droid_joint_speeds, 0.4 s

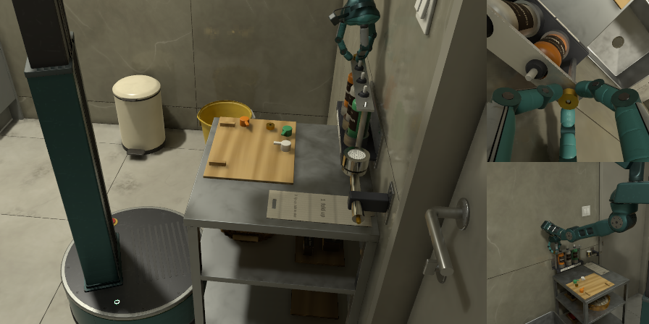R joints 9 63 38 -43 -94 -95, 657 -181 234, 7 -7 -100, 15 99 -6, 23, tips 0 -16 150, 17 10 153, -21 12 153. Torso joints 736. Base. Camera 53 -1251 773, 21 77 -60, 97 -26 1

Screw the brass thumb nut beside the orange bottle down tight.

[0.01, -0.11, 0.25, 0.01, -0.02, -0.17, 0.84, 0.000, 0.000, 0.000, 0.002, 0.004, 0.001, -0.004, 0.001, -0.001, 0.000, 0.000, 0.000, -0.002]
